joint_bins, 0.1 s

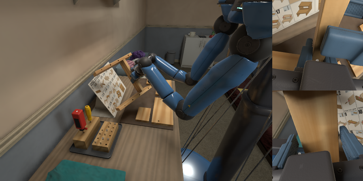R joints 12 12 103 71 -79 -26, 595 -110 298, 49 85 -21, 64 -51 -57, 86. L joints -29 18 107 11 -85 7, 558 -93 244, 46 -47 -75, -48 -85 23, 22. Torso joints 712. Base. Camera 254 707 681, 29 -80 -52, -94 -34 0

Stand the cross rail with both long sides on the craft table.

128 128 128 128 128 128 232 128 128 128 128 128 128 0 128 128 128 128
